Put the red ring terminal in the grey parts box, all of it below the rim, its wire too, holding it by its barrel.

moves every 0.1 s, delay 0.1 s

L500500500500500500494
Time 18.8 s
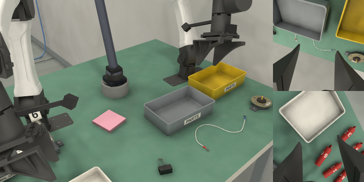C532 R461600343534592480523472407075 L556591444500589455578528556075

L499502494
L497505484502500499487
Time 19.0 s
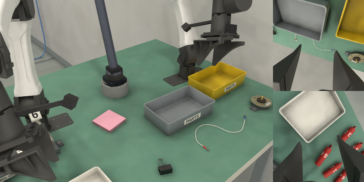C532 R461600343534592480523472407075 L556591444500589455578528556069

L495509470503499497500
L493512458504499496487
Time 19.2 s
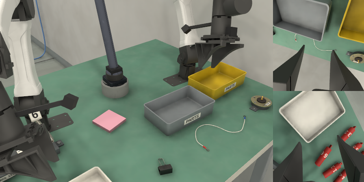C532 R461600343534592480523472407075 L555592440501590457578526556056

L492514451504498496500
L491514448504498496487
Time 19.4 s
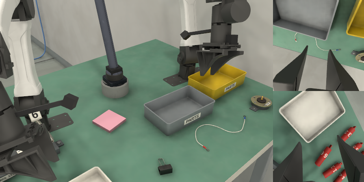C532 R461600343534592480523472407075 L554595431504591459579522558043

L490514448505499496500
L490515447505499496489
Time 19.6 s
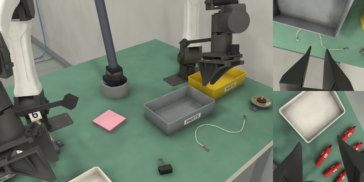C532 R461600343534592480522472407075 L552598421507592462578519560030

L490517449505499496500
L490519452505499496500
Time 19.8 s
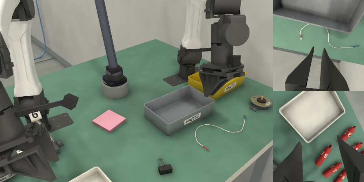C532 R461600343534592480523472407075 L551601410510593465578515561019

L491523457505499496500
L494529466
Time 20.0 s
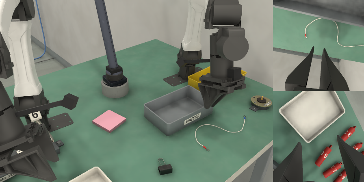C532 R461600343534592480523472407075 L549604401513594468578511561019

L496531476
L496528482502500499500
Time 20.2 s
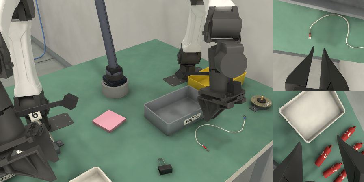C532 R461600343534592480523472407075 L548610394514594469578509562019

L496522485
L497517488
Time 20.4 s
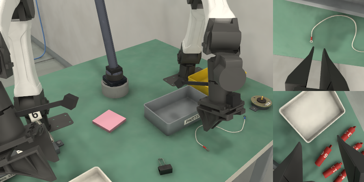C532 R461600343534592480523472407075 L548615391515594471578507562019

L499511493
hold
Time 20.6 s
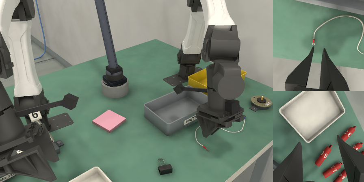C532 R461600343534592480523472407075 L547618389515595471578507562019

hold
L499501497499499500500
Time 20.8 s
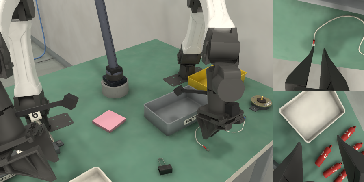C532 R461600343534592480523472407075 L547619389515595471578507562019

L498503495498497500500
L497507493497496499500
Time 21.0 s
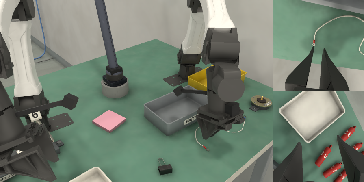C532 R461600343534592480523472407075 L547619389515594470578508563019

L496512494497496499500
L496516495497496499500
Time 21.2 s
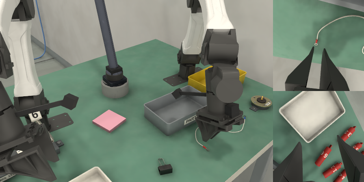C532 R461600343534592480523472407075 L546620387516593468576509565019

L498516498
L499513499
